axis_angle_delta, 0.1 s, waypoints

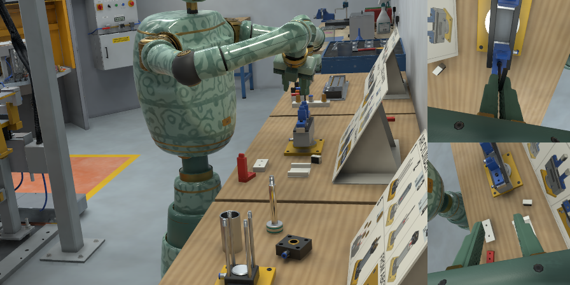R 493 -193 258, -26 56 -79, 97 15 -21, 42. L 411 89 185, -1 3 -100, -99 -14 1, 4. Base. Camera 1146 -1762 610, -49 82 -28, 87 49 -9

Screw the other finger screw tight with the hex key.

right position: 0.0 0.0 0.0; rotation: 0.08 -0.81 0.57 0.6; gripper: 4.2
left position: 0.0 -0.1 1.6; rotation: -0.18 -0.20 0.96 6.6; gripper: 0.0
base: 0.0 0.0 0.0
